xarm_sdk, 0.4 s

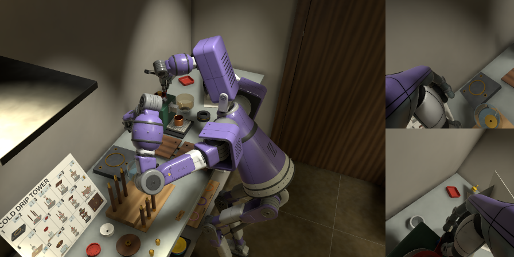R 584 -333 215, 1 0 -100, 15 -99 0, 19, tips 13 29 124, 24 64 125, 5 62 125, -10 41 57. L 418 251 384, 0 0 -100, -99 15 0, 43, tips 15 -18 124, 24 -75 126, 6 -76 125, -10 -40 66. Base. Camera -230 1179 1313, 30 -71 -64, -92 -39 1
right.set_servo_cartesian([584.0, -332.8, 214.7, 179.9, -0.3, 8.6])
right.set_gripper_position(168)
right.move_thumb(12.8, 28.8, 124.4)
right.move_index(24.1, 63.6, 125.1)
right.move_middle(5.4, 62.0, 125.3)
right.move_ring(-10.0, 41.5, 57.0)
left.set_servo_cartesian([418.4, 250.7, 384.3, -179.8, -0.1, -98.6])
left.set_gripper_position(378)
left.move_thumb(14.6, -17.7, 124.0)
left.move_index(23.6, -75.1, 125.6)
left.move_middle(6.1, -75.6, 125.1)
left.move_ring(-9.9, -40.2, 66.2)
base.move(0.0, 0.0, 0.0)

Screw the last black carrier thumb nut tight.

right.set_servo_cartesian([584.3, -333.4, 213.6, 180.2, 0.0, 56.6])
right.set_gripper_position(211)
right.move_thumb(14.0, 26.8, 123.9)
right.move_index(24.1, 65.0, 125.1)
right.move_middle(5.3, 64.6, 125.3)
right.move_ring(-10.0, 41.3, 57.3)
left.set_servo_cartesian([418.3, 250.4, 384.4, -179.8, -0.1, -98.6])
left.set_gripper_position(373)
left.move_thumb(14.7, -18.6, 124.0)
left.move_index(23.6, -74.5, 125.6)
left.move_ring(-9.9, -40.2, 66.3)
base.move(0.1, 0.0, 0.0)
